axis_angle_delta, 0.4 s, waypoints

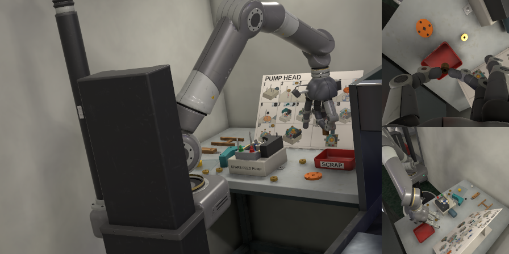R 593 -260 130, 0 1 -100, 80 60 0, 13, tips 0 -20 158, 30 98 175, 0 16 160, -30 103 173. Camera -987 -661 597, 84 48 -24, 46 -87 -16

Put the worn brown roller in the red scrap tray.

position: 0.4 -2.9 -5.7; rotation: -0.39 0.00 0.92 1.3; gripper: 0.0; thumb: 0.0 0.6 -0.3; index: 0.0 -0.3 0.1; middle: 0.0 -0.8 -0.4; ring: 0.0 0.5 -0.3
